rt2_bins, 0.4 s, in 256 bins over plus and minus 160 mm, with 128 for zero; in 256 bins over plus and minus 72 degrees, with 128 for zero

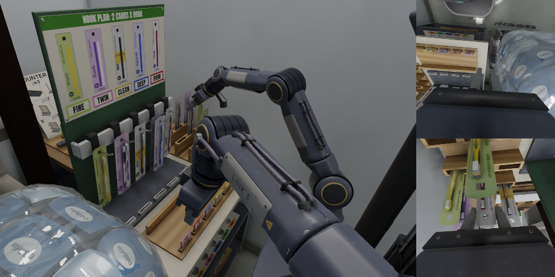R 688 -380 215, 64 0 -77, -1 100 0, 42. L 314 190 283, 21 0 -98, 0 100 0, 17. Base. Camera 124 518 721, 39 -75 -54, -86 -50 8

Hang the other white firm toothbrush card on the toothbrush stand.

0 121 129 190 128 128 128 175 128 128 128 128 128 128 216 128 128 128
